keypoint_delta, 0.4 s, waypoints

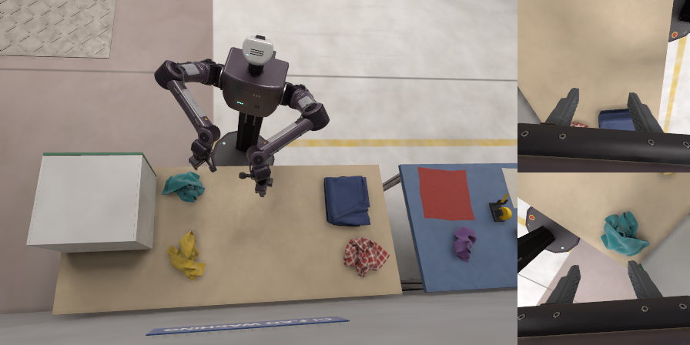R -122 1434 543, -6 100 7, -72 1 -69, 65. L 175 1433 429, 17 98 -3, 20 0 98, 66. Base. Camera 2686, 10 94 33, 99 -10 0

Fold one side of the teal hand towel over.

R500500498500500500500500500 L500500498500500500500500500 B537396508
